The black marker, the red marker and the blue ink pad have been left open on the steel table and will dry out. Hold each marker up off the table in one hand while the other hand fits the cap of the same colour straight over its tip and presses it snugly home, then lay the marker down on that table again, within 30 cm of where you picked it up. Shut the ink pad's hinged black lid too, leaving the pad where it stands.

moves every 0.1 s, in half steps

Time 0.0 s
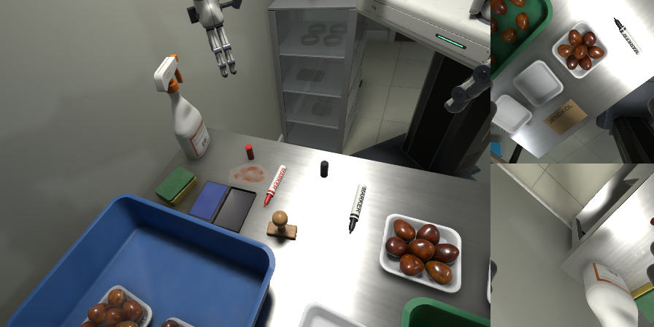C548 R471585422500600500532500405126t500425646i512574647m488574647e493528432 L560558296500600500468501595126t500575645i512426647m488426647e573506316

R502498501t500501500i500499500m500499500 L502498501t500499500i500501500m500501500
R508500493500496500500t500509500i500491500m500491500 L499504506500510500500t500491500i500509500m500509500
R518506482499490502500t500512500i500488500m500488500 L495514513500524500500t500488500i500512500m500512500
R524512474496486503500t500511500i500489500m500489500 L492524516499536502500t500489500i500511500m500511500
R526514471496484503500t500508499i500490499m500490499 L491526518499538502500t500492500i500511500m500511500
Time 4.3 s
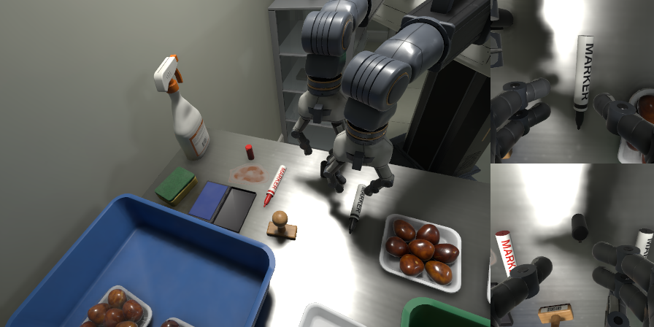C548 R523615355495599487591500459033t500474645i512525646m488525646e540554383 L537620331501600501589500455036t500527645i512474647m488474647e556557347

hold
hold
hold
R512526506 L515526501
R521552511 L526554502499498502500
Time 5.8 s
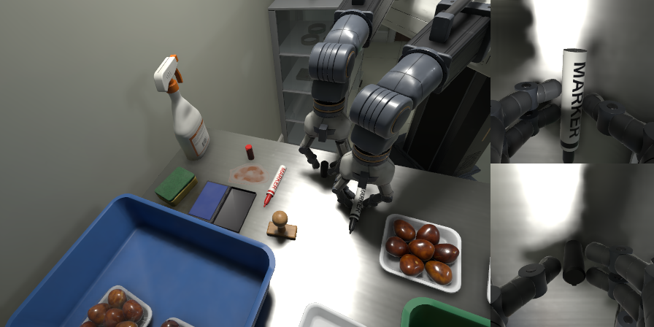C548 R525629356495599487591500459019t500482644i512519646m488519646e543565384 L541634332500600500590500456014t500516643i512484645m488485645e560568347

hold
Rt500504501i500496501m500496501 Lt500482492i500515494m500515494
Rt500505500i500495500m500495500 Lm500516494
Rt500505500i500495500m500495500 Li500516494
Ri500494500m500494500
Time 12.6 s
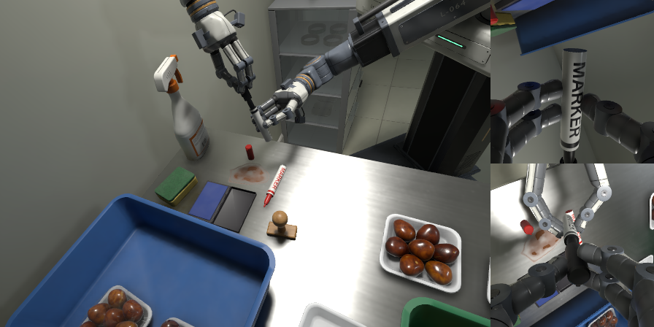C548 R484583381528589465567455441006t500489644i512513646m488511646e489532415 L494606374434500425569462439012t500514643i512486645m488486645e557594418

R505508498 L502496501
R505508498
hold
hold
hold
R502498501
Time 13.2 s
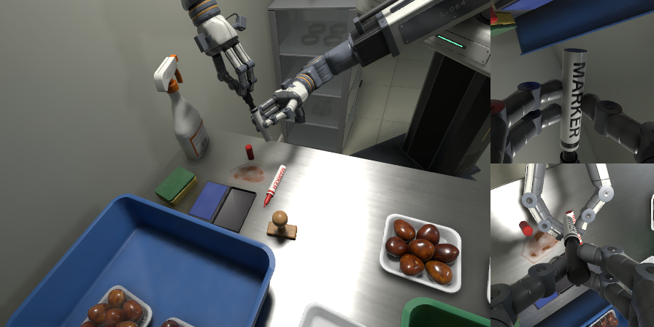C548 R485584381528589465567455441005t500489644i512513646m488511645e489533415 L494606374433500425569462439012t500514643i512486645m488486645e557594418

R501500498503498499500
R502504496504498497500
R505508496504498497500
R505508498
R505508498
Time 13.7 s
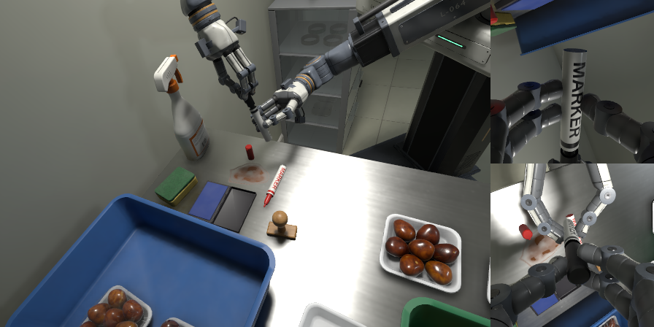C548 R485586380530590467567456440005t500489644i512513646m488511645e489534413 L494606374433500425569462439012t500514643i512486645m488486645e557594418

R504508497
R504508497
R505506498
R505506498
R506510496
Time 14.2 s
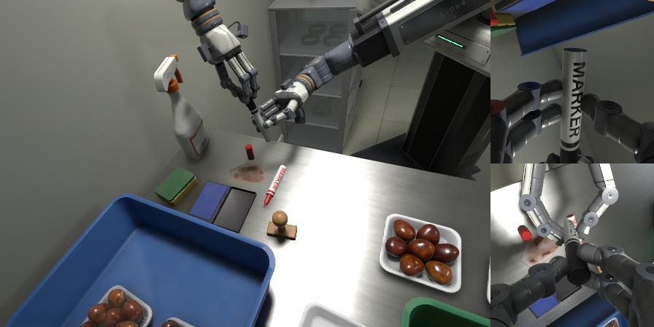C548 R486588379530589467567456440005t500489644i512512646m488511645e489536412 L494606374434500425569462439012t500514643i512486645m488486645e557595417

R506512496
R508514497
R509516496
R509518496
R502496501t500519490m500485494 L502498501500500500500
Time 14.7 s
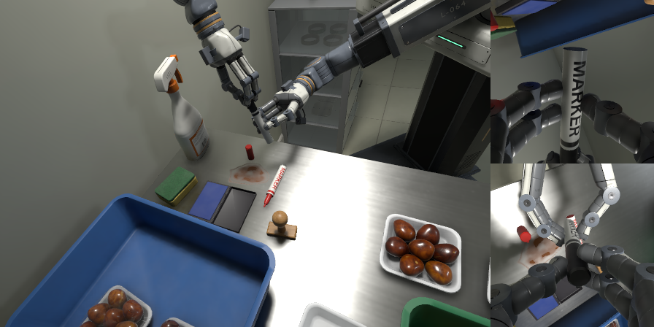C548 R486590379530589467567456440005t500489644i512512646m488511645e490538412 L494607374434500425569462439012t500514643i512486645m488486645e557595417

hold
Rt500521489i500483493m500484493
L502496501
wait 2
Rt500519490i500484493m500485493
Rt500509496i500493497m500493497
Rt500499500i500501500m500501500
Rt500498500i500502500m500502500
Rt500497500i500502500m500503500
Rt500497500i500503500m500503500
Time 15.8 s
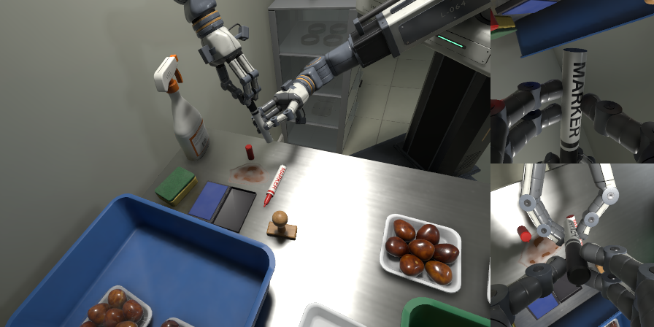C548 R486589379530589467567456440010t500487644i512515646m488514646e490537412 L494607374434500425569462439012t500514643i512486645m488486645e557595417

Rt500493500i500506500m500506500
Rt500493501i500506501m500506501
Rt500495501i500503501m500504501
Ri500501500
Rt500497500i500501500m500502500
R502492501t500494500i500504500m500505500
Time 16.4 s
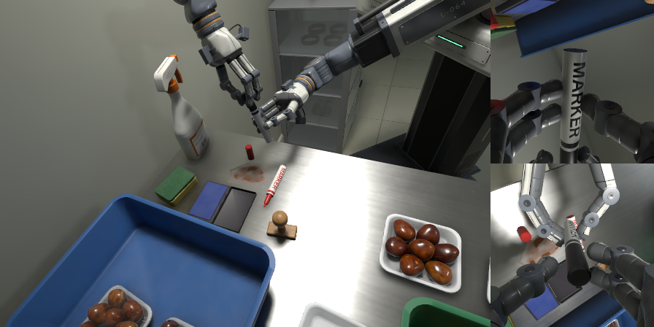C548 R486589379530590467567456440024t500479645i512520647m488520647e490537412 L494607374434500425569462439012t500514643i512486645m488486645e557595417

R498486504
R494470508
R487454511i500502500
R490456511501500503500 L507502495508500493500
R495476506502498505500 L515508488520500483500
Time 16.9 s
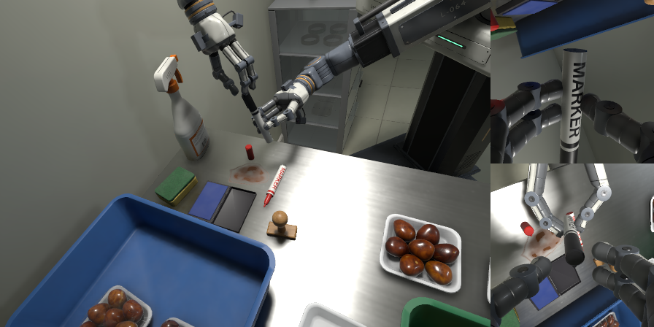C548 R484582381529590467567456440034t500474645i512525647m488525647e488531413 L495608374434503425569462438012t500514643i512486645m488486645e557594417

R501496503504496506500 L518510482528500476500
R502506501504494506500 L516510481530500473500
R504512500503494508500 L513512480530500473500
R504516500504496509500 L511514479529500474500
R504522500504496509500 L512514477529502474500
